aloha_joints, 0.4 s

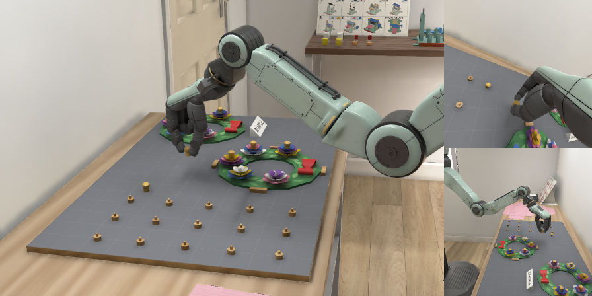R joints 20 40 82 -5 -82 7, 770 -251 92, 4 -2 -100, 88 -47 4, 2, tips 20 42 148, 21 74 150, 8 53 87, -13 48 78. Torso joints 544. Camera 461 947 550, 18 -92 -35, -98 -18 -3
[0.350, 0.694, 1.427, -0.090, -1.436, 0.120, 0.02, 0.020, 0.042, 0.148, 0.021, 0.074, 0.150, 0.008, 0.053, 0.087, -0.013, 0.048, 0.078, 0.544]

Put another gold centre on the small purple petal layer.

[0.420, 0.511, 1.783, -0.029, -1.609, 0.030, 0.01, 0.020, 0.043, 0.148, 0.021, 0.072, 0.150, 0.008, 0.053, 0.088, -0.014, 0.048, 0.078, 0.544]
